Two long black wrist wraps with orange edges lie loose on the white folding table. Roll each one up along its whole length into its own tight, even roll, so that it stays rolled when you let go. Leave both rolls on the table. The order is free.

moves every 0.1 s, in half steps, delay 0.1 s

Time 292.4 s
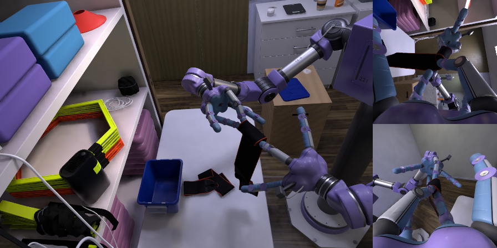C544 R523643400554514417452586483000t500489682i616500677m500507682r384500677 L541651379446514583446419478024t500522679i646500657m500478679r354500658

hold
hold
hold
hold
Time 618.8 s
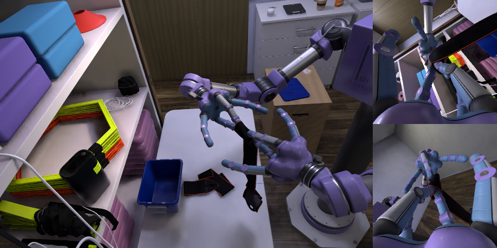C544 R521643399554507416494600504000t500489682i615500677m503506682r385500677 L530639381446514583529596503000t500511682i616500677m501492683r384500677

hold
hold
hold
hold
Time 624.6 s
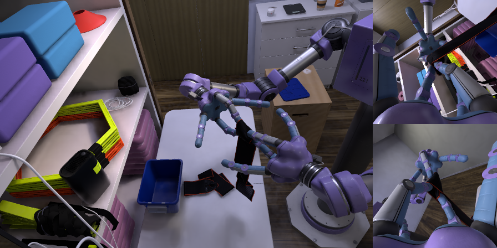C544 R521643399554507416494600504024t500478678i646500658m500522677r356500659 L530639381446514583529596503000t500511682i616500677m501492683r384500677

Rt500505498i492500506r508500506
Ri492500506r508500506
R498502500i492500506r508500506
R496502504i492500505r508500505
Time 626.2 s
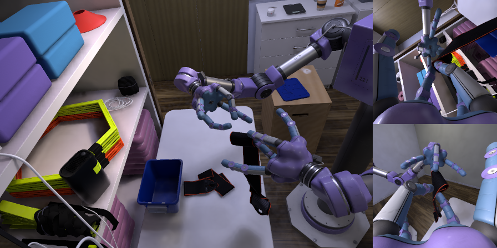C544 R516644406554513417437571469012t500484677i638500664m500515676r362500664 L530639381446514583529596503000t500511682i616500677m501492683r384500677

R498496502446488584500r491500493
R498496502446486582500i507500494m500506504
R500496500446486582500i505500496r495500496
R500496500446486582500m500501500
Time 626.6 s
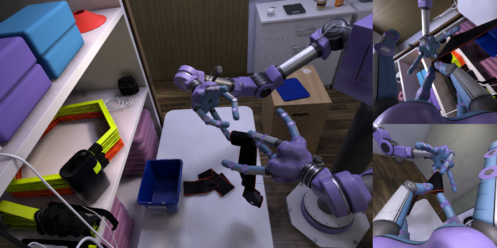C544 R515643407554513417416506446021t500480679i643500660m500520679r356500659 L530639381446514583529596503000t500511682i616500677m501492683r384500677

R500496500446486582500
R500496498446486582500i501500499
R502496498446488582500
R502496498446488582500
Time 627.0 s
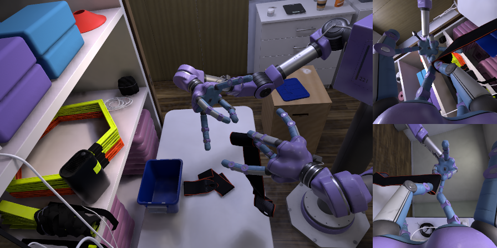C544 R515642407554513417435445448022t500480679i646500657m500521679r354500657 L530639381446514583529596503000t500511682i616500677m501492683r384500677

R502496498446486582500
R502496496450486578500
R502498496459490563500
R502498498471494544500
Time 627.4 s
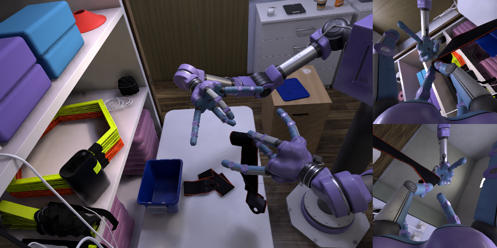C544 R516641406554514417492403479022t500480679i646500657m500521679r354500657 L530639381446514583529596503000t500511682i616500677m501492683r384500677

R502500498486496521500
R502500500494498506500
R500500500
hold
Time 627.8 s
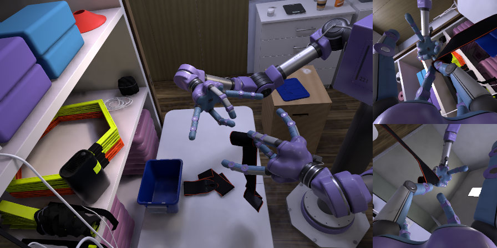C544 R516641406554513417507401489022t500480679i646500657m500521679r354500657 L530639381446514583529596503000t500511682i616500677m501492683r384500677

hold
hold
hold
hold
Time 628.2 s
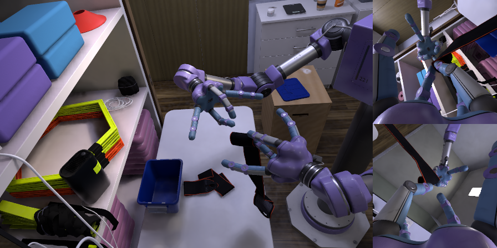C544 R516641406554513417507401489022t500480679i646500657m500521679r354500657 L530639381446514583529596503000t500511682i616500677m501492683r384500677

hold
hold
hold
hold
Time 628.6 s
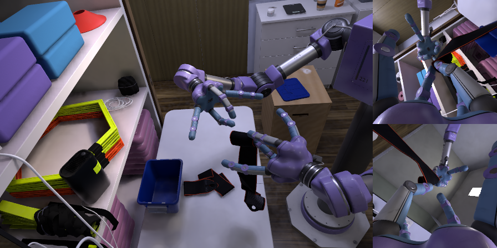C544 R516641406554513417507401489022t500480679i646500657m500521679r354500657 L530639381446514583529596503000t500511682i616500677m501492683r384500677

hold
hold
hold
hold
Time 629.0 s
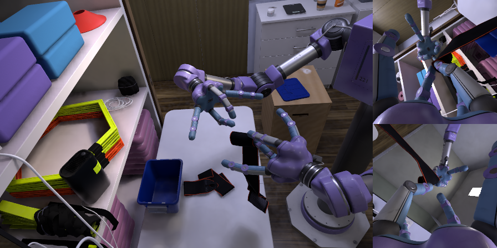C544 R516641406554513417507401489022t500480679i646500657m500521679r354500657 L530639381446514583529596503000t500511682i616500677m501492683r384500677

hold
hold
hold
hold
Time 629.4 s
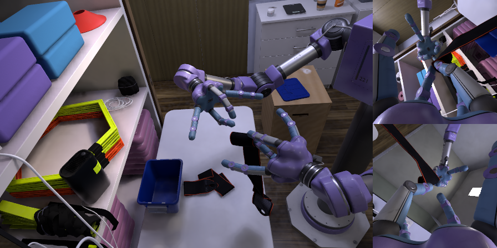C544 R516641406554513417507401489022t500480679i646500657m500521679r354500657 L530639381446514583529596503000t500511682i616500677m501492683r384500677

hold
hold
hold
hold
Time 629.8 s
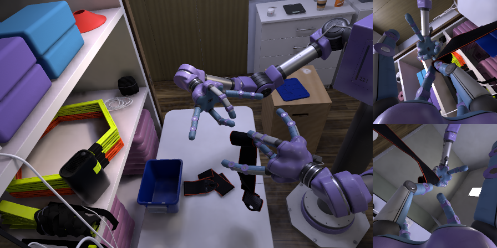C544 R516641406554513417507401489022t500480679i646500657m500521679r354500657 L530639381446514583529596503000t500511682i616500677m501492683r384500677

hold
hold
hold
hold
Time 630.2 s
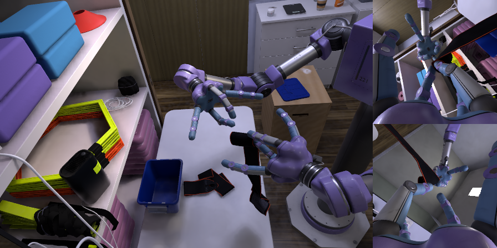C544 R516641406554513417507401489022t500480679i646500657m500521679r354500657 L530639381446514583529596503000t500511682i616500677m501492683r384500677

hold
hold
hold
hold
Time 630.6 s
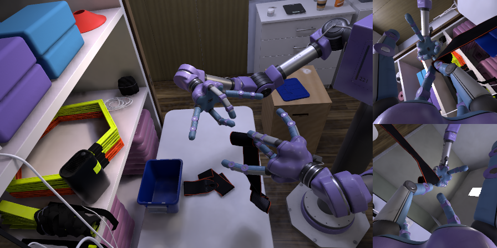C544 R516641406554513417507401489022t500480679i646500657m500521679r354500657 L530639381446514583529596503000t500511682i616500677m501492683r384500677

hold
hold
hold
hold
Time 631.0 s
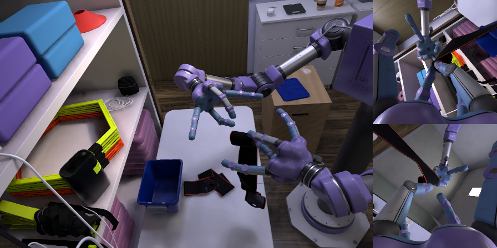C544 R516641406554513417507401489022t500480679i646500657m500521679r354500657 L530639381446514583529596503000t500511682i616500677m501492683r384500677

hold
hold
hold
hold
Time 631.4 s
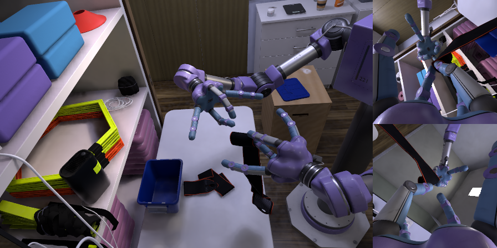C544 R516641406554513417507401489022t500480679i646500657m500521679r354500657 L530639381446514583529596503000t500511682i616500677m501492683r384500677

hold
hold
hold
hold
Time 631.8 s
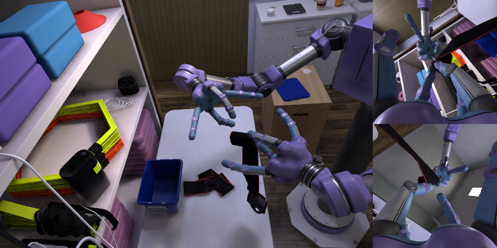C544 R516641406554513417507401489022t500480679i646500657m500521679r354500657 L530639381446514583529596503000t500511682i616500677m501492683r384500677

hold
hold
hold
hold
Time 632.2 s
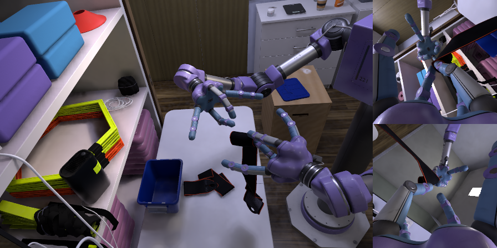C544 R516641406554513417507401489022t500480679i646500657m500521679r354500657 L530639381446514583529596503000t500511682i616500677m501492683r384500677

hold
hold
hold
hold
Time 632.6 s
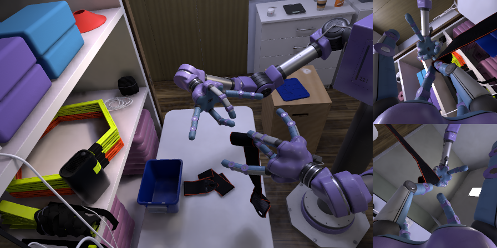C544 R516641406554513417507401489022t500480679i646500657m500521679r354500657 L530639381446514583529596503000t500511682i616500677m501492683r384500677

hold
hold
hold
hold
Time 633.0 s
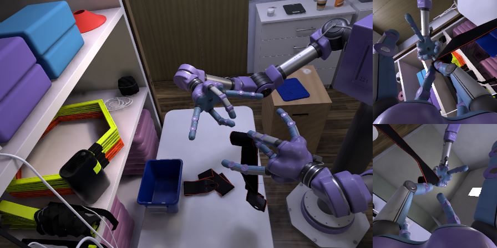C544 R516641406554513417507401489022t500480679i646500657m500521679r354500657 L530639381446514583529596503000t500511682i616500677m501492683r384500677

hold
hold
hold
hold
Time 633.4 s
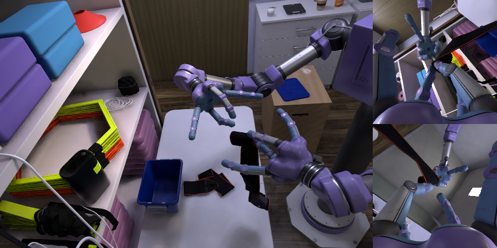C544 R516641406554513417507401489022t500480679i646500657m500521679r354500657 L530639381446514583529596503000t500511682i616500677m501492683r384500677

hold
hold
hold
hold
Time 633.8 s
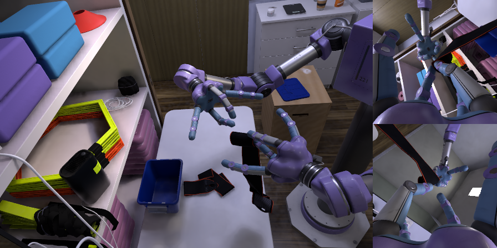C544 R516641406554513417507401489022t500480679i646500657m500521679r354500657 L530639381446514583529596503000t500511682i616500677m501492683r384500677

hold
hold
hold
hold
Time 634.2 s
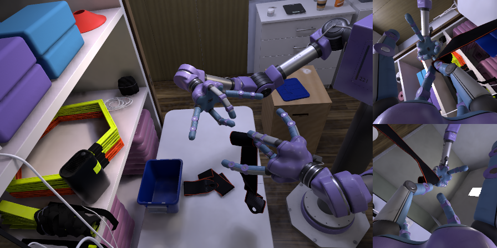C544 R516641406554513417507401489022t500480679i646500657m500521679r354500657 L530639381446514583529596503000t500511682i616500677m501492683r384500677

hold
hold
hold
hold
